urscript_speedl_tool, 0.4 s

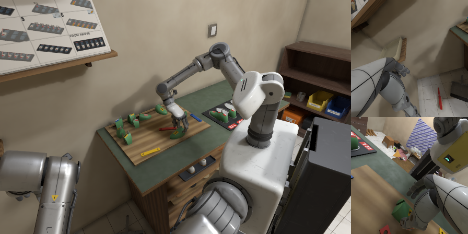R 6 698 937, 0 100 0, 69 0 -72, 58, tips 13 14 134, 25 88 135, 7 88 135, -11 43 71. L -395 511 351, 0 100 0, 84 0 -54, 104, tips 9 10 133, 25 -112 135, 7 -113 135, -11 -113 131. Base. Camera 761, -1 56 83, 100 3 0

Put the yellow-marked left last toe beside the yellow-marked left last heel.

speedl(in_tool([0.000, 0.001, 0.064, 0.00, 0.00, 0.00]), a=5) # right
rq_move(113) # right
set_thumb([0.000, 0.000, 0.000]) # right
set_index([0.000, 0.000, 0.000]) # right
set_middle([0.000, 0.000, 0.000]) # right
set_ring([0.000, 0.000, 0.000]) # right
speedl(in_tool([0.000, -0.001, 0.000, 0.00, 0.00, 0.00]), a=5) # left
rq_move(0) # left
set_thumb([0.000, 0.000, 0.000]) # left
set_index([0.000, 0.000, 0.000]) # left
set_middle([0.000, 0.000, 0.000]) # left
set_ring([0.000, 0.000, 0.000]) # left
set_base([0.000, 0.000, 0.000])
